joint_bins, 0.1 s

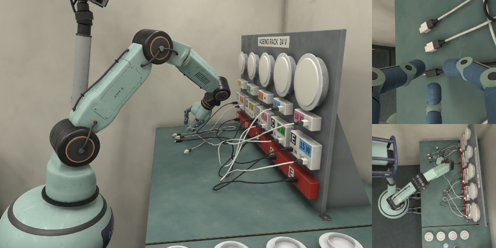R joints -32 30 87 -140 -69 -127, 338 414 878, -47 51 -72, 57 -45 -69, 23, tips 0 -20 146, 17 10 146, -17 10 146. Torso joints 128. Base. Camera 250 -815 1252, 6 96 -29, 100 -7 -4

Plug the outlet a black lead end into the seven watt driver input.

125 137 111 117 111 122 42 128 128 128 128 128 128 128 128 128 128 128 128 128
